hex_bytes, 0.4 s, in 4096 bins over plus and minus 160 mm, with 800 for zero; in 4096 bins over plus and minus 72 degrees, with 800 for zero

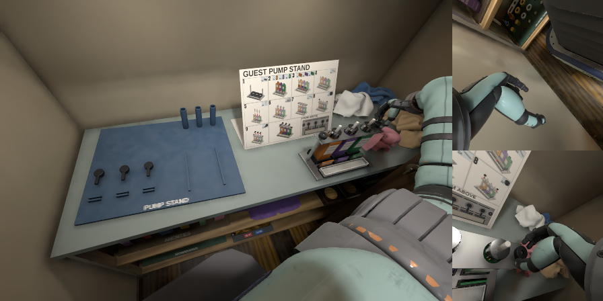R 569 404 484, 1 100 -1, 29 1 96, 32, tips 13 17 104, 20 62 105, 5 62 105. L -272 863 -264, 5 85 -53, 41 -50 -76, 39, tips 13 -4 104, 12 -75 105, 6 -36 62. Base. Head -31 46. Camera 1390, 4 77 63, 100 -5 0

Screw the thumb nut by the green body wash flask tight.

8038048687FA8035249C2800800800800800800800800800800800800800800800835800800800800800800800800800800800800800800
